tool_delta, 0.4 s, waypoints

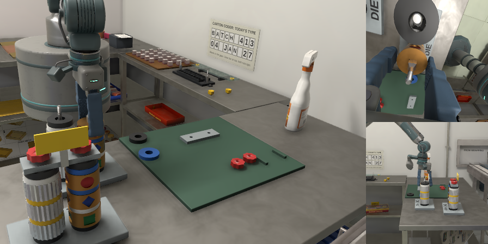R -210 337 740, -5 99 9, -52 -10 85, 64. Camera 477, 3 41 91, 100 -7 0

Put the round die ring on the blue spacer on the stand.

R484503490500500499500
